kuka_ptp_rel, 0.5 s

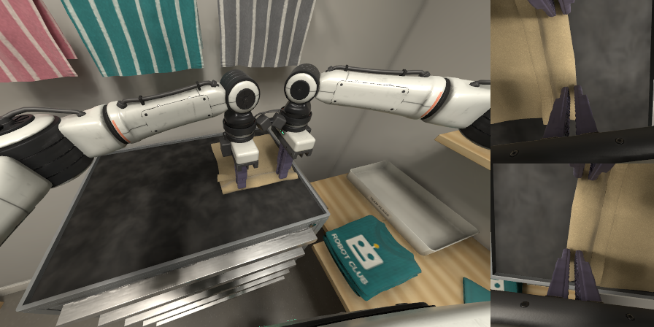R joints 98 39 -95 99 96 -89 -38, 468 -169 998, -1 0 -100, 99 15 -1, 9. L joints 89 4 -83 81 88 -97 -5, 449 -40 998, 0 1 -100, -99 -14 0, 9. Torso joints 402. Base. Head -8 45. Camera 150 -11 1374, 70 -10 -71, -14 -99 0

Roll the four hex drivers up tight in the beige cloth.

R: PTP_REL {A1 -0.73, A2 -0.38, A3 -0.52, A4 0.78, A5 -1.36, A6 0.71, A7 1.13}
R: GRIP(9.3)
L: PTP_REL {A1 -0.97, A2 0.16, A3 -0.31, A4 0.40, A5 -0.68, A6 0.99, A7 0.18}
L: GRIP(9.3)
